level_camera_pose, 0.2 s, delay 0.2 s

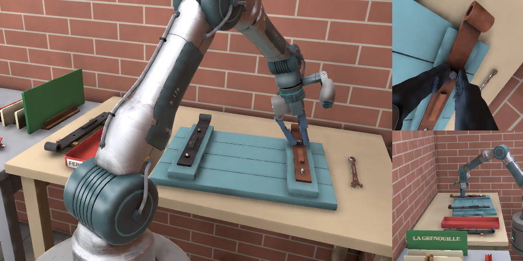R 331 458 989, 34 94 -2, 94 -34 -5, 16. Base. Camera 518, 2 41 91, 100 -4 0
R583615497534594498594466495016 B500500500

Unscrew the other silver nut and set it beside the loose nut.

R582616497534594498594466495010
